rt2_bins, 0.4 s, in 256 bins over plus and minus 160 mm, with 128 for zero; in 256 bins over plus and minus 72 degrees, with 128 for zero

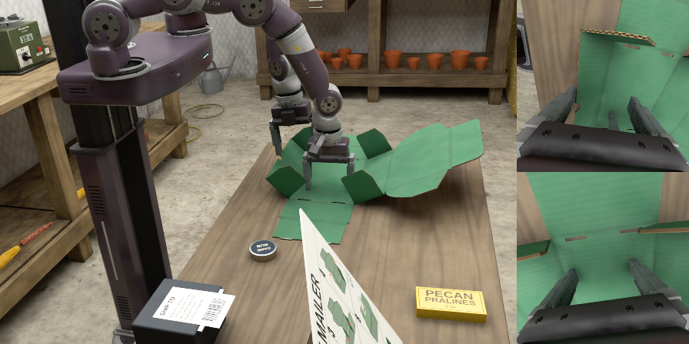R 495 -56 15, 0 0 -100, -100 -4 0, 93. L 396 31 70, 12 -5 -99, 99 0 12, 94. Base. Camera 715 -1188 640, -30 84 -45, 95 30 -8

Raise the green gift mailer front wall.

0 128 128 128 128 128 128 0 144 128 132 133 139 129 1 128 128 128
